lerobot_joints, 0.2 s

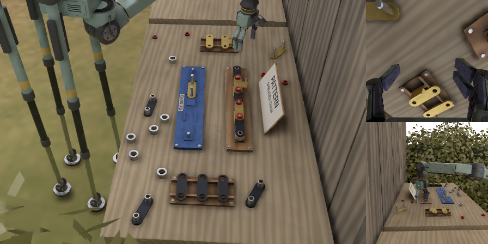R joints -55 111 95 74 69 90 10, 801 170 70, 0 0 -100, -49 -87 0, 101. Torso joints 617. Base. Camera 880 -1485 1125, -15 72 -68, 98 21 -1
{"j1.pos": -54.7, "j2.pos": 110.6, "j3.pos": 95.4, "j4.pos": 74.5, "j5.pos": 68.7, "j6.pos": 90.4, "j7.pos": 10.2, "grip.pos": 84, "t1.pos": 617.2, "forward.pos": 0.0, "left.pos": 0.0, "turn_left.pos": 0.0}

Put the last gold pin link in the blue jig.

{"j1.pos": -54.8, "j2.pos": 110.7, "j3.pos": 95.3, "j4.pos": 74.7, "j5.pos": 68.6, "j6.pos": 90.5, "j7.pos": 10.1, "grip.pos": 84, "t1.pos": 617.2, "forward.pos": 42.5, "left.pos": 21.1, "turn_left.pos": 0.0}
